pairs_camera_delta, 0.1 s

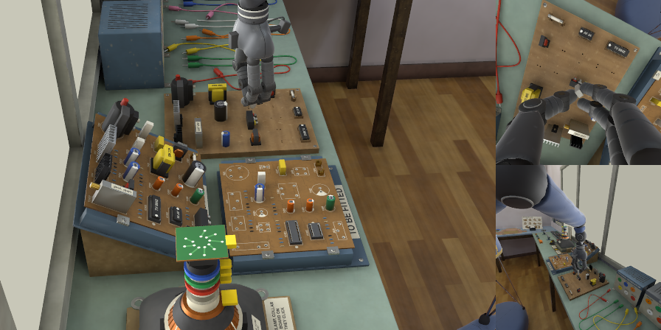R 6 -151 1345, -2 77 64, 44 58 -68, 1, tips 0 -13 176, 15 12 178, -15 9 177. Base. Camera 1591, 3 -77 -64

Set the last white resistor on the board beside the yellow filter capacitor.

position x=+8 y=+33 z=-42 rotation rx=-0.5 ry=+13.9 rz=+11.4 grip=-1 thumb thumb_x=+0 thumb_y=+2 thumb_z=-1 index index_x=+0 index_y=-3 index_z=-1 middle middle_x=+0 middle_y=+0 middle_z=+0 | base forward=+0 left=+0 turn_left=+0.0
